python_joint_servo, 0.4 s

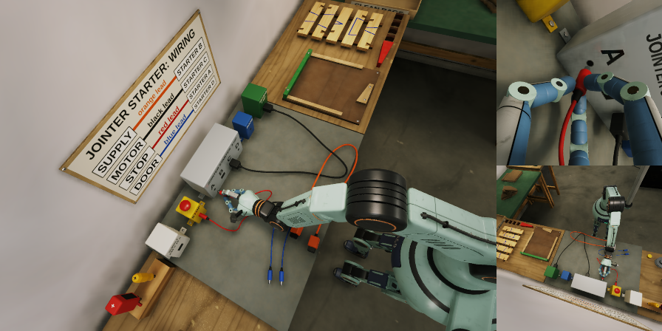R joints -14 50 99 18 -45 50, 701 130 54, 93 1 -38, 20 -87 46, 11, tips 0 -13 145, 13 6 146, -11 6 145. Torso joints 281. Base. Camera 415 275 908, 29 -31 -91, -87 -48 -11
arm.servo_j([-0.246, 0.867, 1.732, 0.322, -0.791, 0.880])
arm.gripper.move(0.011)
arm.move_thumb(0.000, -0.013, 0.145)
arm.move_index(0.013, 0.006, 0.146)
arm.move_middle(-0.011, 0.006, 0.145)
torso.move(0.281)
base.move(0.000, 0.000, 0.000)

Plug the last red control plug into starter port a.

arm.servo_j([-0.268, 0.897, 1.672, 0.438, -0.788, 0.798])
arm.gripper.move(0.000)
arm.move_thumb(0.000, 0.000, 0.138)
arm.move_index(-0.007, -0.004, 0.133)
arm.move_middle(0.007, -0.005, 0.133)
